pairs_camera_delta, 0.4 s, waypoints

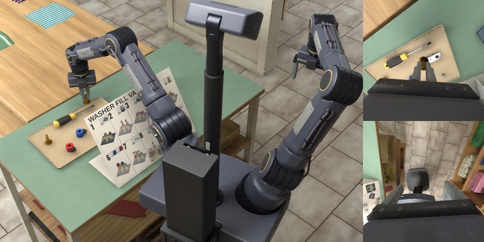R 452 -141 1631, 2 73 68, 86 33 -39, 110. L -409 -105 1996, 2 73 68, 98 -14 12, 11. Base. Camera 1383, -2 -73 -68

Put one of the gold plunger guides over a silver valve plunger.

R: rotation rx=+0.1 ry=+0.0 rz=+0.0 | L: position x=+121 y=-72 z=+53 rotation rx=+0.2 ry=+0.3 rz=-0.3 grip=-11 | base forward=+0 left=+0 turn_left=+0.0
